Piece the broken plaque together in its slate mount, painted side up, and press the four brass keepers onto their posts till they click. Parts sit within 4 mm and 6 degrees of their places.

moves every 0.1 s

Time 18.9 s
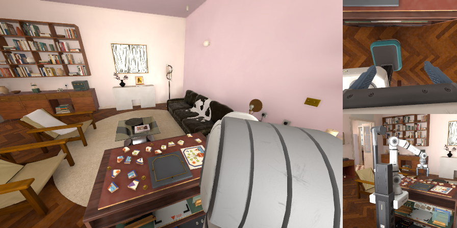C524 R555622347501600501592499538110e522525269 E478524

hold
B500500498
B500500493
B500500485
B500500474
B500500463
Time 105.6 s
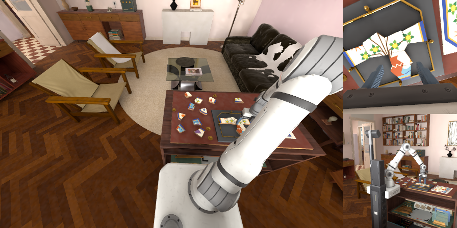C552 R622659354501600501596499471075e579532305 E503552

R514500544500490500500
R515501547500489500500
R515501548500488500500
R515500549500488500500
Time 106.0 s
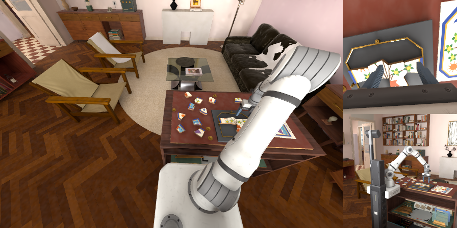C552 R628659374501600500599499487075e583541316 E503552

R515500549501489500500
R515500548501489500500
R515502548501489500500
R516504548500489499500
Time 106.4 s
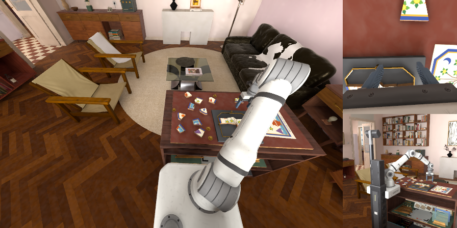C552 R635659394500600501600500503075e587553327 E503552

R515507549500488499500
R515508548501488500500
R515509546501489500500
R514509542501490500500
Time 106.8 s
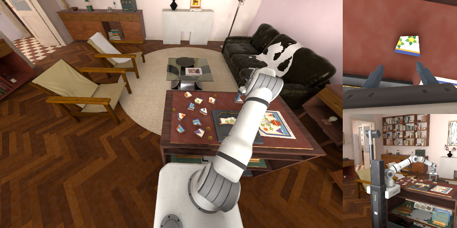C552 R641663414500600500598500520075e591573338 E503552

R510508533501492500500
R507505522501495499500
R504501511
hold
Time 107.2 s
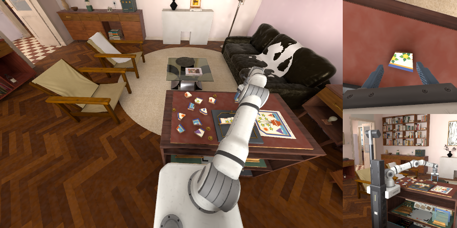C552 R643665421501600501596499526075e593590344 E503552

hold
hold
hold
R500503500
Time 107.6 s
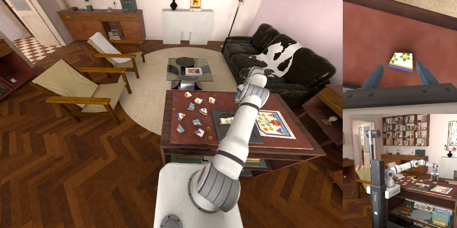C552 R643665422501600501597499526075e593590344 E503552

R500507500500499501500
R500511500
R501513500
R501513499
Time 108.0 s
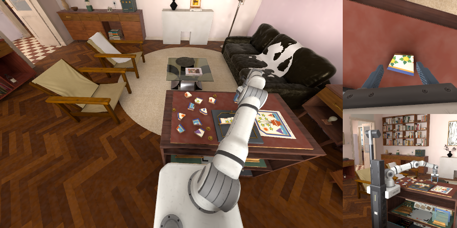C552 R643670422500600501596500527075e594592345 E503552

R500511500
R500507500
R500504500
R500502499
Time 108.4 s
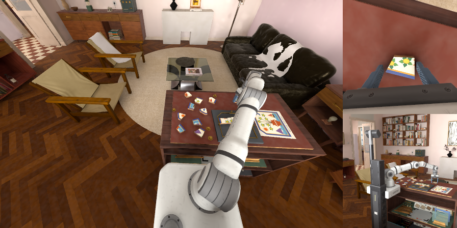C552 R644673422500600501596499527075e594594345 E503552

hold
hold
R500500500500500500488
hold
hold
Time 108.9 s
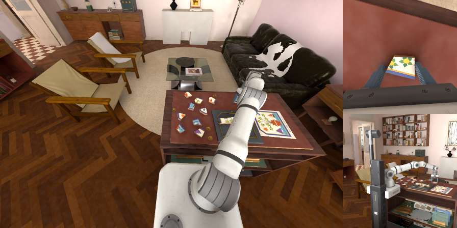C552 R643673421500600501596500527066e594594345 E503552

R500499500
hold
R500499500500500500496
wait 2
R500496500
R500491500
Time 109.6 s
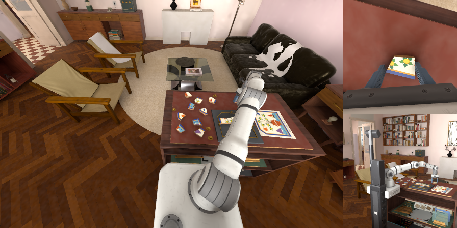C552 R643672422500600501596500527066e594594345 E503552

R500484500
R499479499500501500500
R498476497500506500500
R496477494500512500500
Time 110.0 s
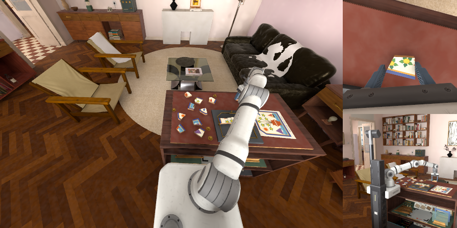C552 R643665421500600501597499524066e593589344 E503552

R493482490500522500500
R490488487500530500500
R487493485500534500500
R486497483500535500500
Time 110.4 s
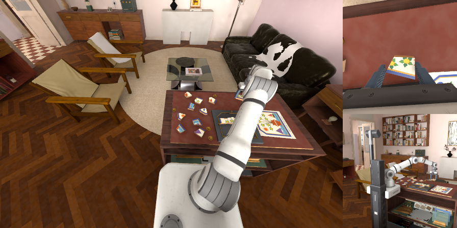C552 R639659416501600501599500485066e590576340 E503552

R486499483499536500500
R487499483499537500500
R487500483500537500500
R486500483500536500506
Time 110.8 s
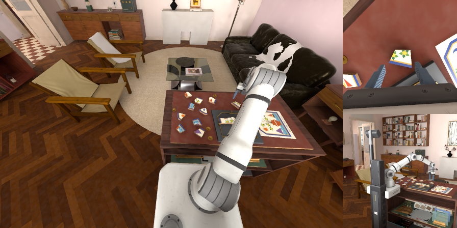C552 R634659409501600501578500437064e587565336 E503552

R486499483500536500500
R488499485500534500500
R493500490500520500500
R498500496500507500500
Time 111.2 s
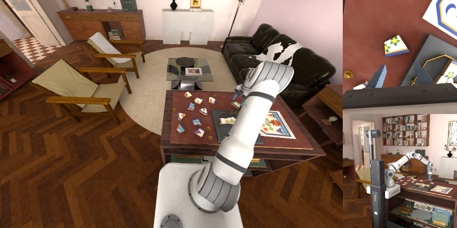C552 R629659403501600501544500410063e584558333 E503552

R500500500
hold
R500500500500499500512
R502502503500494500500
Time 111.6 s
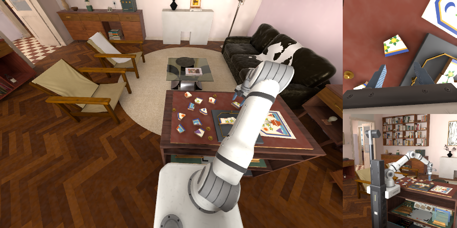C552 R629659403501600501544500410067e584558333 E503552

R505505506500487500500
R510509512500476500500
R513513516500467501500
R512512515500470501500
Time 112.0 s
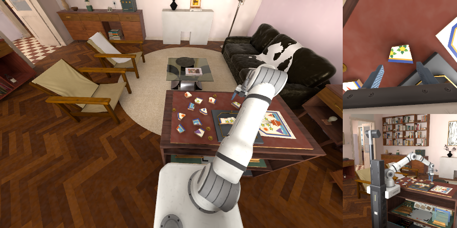C552 R633663409500600501573500432075e587565336 E503552

R509508511500478500500
R504503505500488499500
R501501502
R500500500500500500500
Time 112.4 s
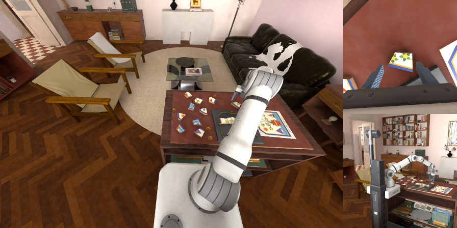C552 R635665411501600501583500444075e588570338 E503552

hold
hold
R500503500
R500506500
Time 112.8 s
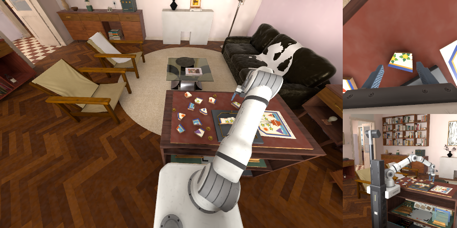C552 R635666411501600501582500443075e589570338 E503552

R500511500
R500513500
R500513500
R500511500
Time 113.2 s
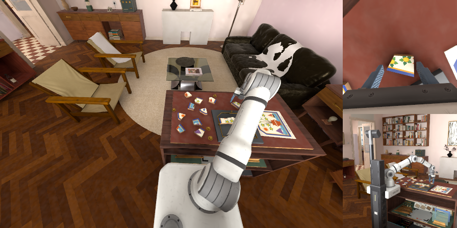C552 R635671411501600501582500443075e589572339 E503552

R500508500
R500505500
R500502500
hold
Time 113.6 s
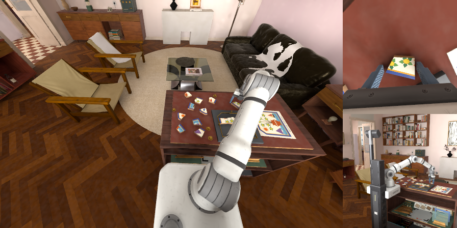C552 R635673411501600501582500443075e590574340 E503552

R500500500501500500488
hold
hold
hold
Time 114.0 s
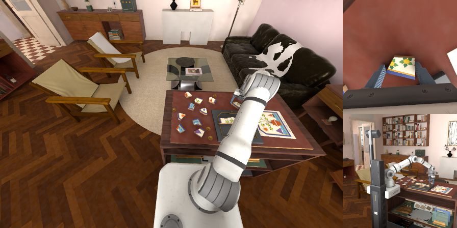C552 R635673411501600502582500443066e590573340 E503552

hold
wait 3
R500495500
R500491500
R500484500
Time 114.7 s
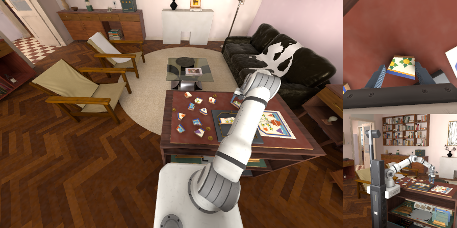C552 R635670411501600501582500443066e589573339 E503552

R499480499500501500500
R498476497500506500500
R496477494500512500500
R493481491500521500500
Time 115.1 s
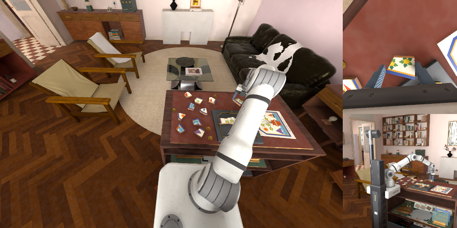C552 R634661409501600502575500434066e588567337 E503552

R489487487500528500500
R487493485500533500500
R487497483500535501500
R487500483500535501500
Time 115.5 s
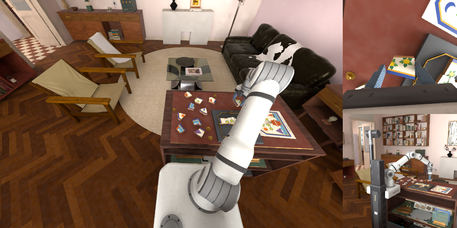C552 R629659403501600502536501407066e585558333 E503552

R487500483500535500500
R486499483499535500500
R487499483500535500500
R487500483500536500500
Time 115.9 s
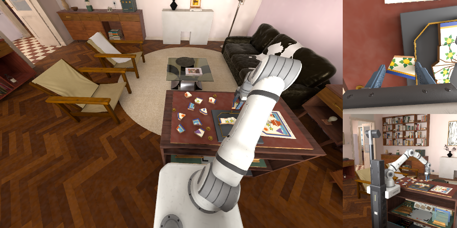C552 R623659396501600501486502401066e581551329 E503552

R487500483500536500500
R487500483500535500500
R487502483500535500500
R486503483500535501500
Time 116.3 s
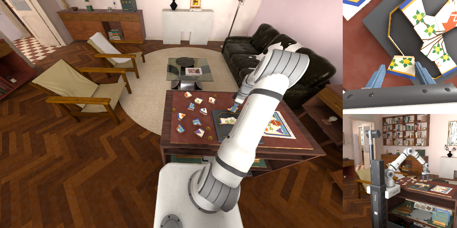C552 R617660389502600501439502421066e578546325 E503552

R486505483500535501500
R487505484500535500500
R488505485500532500500
R491504489500525500500
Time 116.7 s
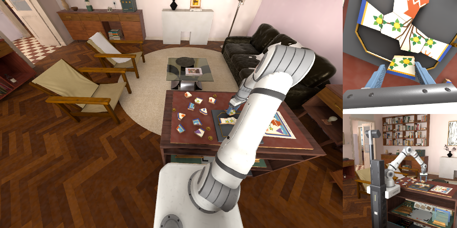C552 R612662383501600501409501458066e576542322 E503552

R494503492500517501500
R497501496500509501500
R499500499500503500500
hold
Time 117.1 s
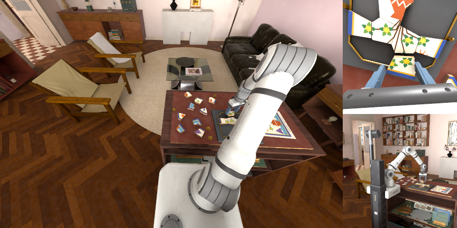C552 R611663381501600501405501469066e576541322 E503552

hold
R500502500
R500504500
R500506500499500499500
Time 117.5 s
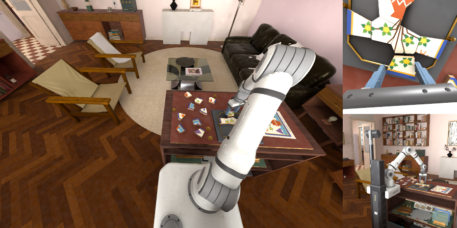C552 R611664381501600501405501469066e576542322 E503552

R500507500
R500506500
R501506500
R501505499
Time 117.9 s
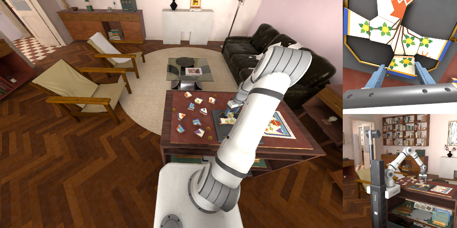C552 R611667381502600500405502469066e576543324 E503552

R500504499
R500503499
R500504499
R500504500
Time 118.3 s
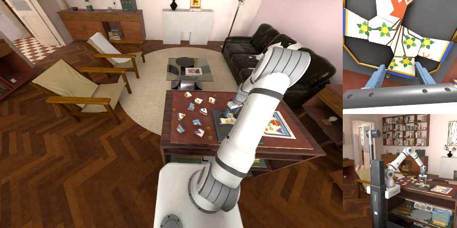C552 R611668381502600500405502469066e577544324 E503552

R500503500
hold
R500500500501499500510
R500500500501499500506
